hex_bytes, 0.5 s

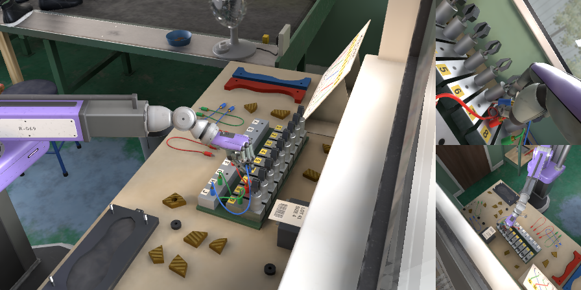R 50 849 994, 35 89 -29, 92 -38 -7, 0, tips 14 34 123, 17 57 121, 7 32 70, -8 28 65, -17 31 56. Base. Camera 962, -3 61 79, 100 4 0

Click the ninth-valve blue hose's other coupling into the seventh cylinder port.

88C82782668C50A34CFFF800800800800800800800800800800800800800800800800800800
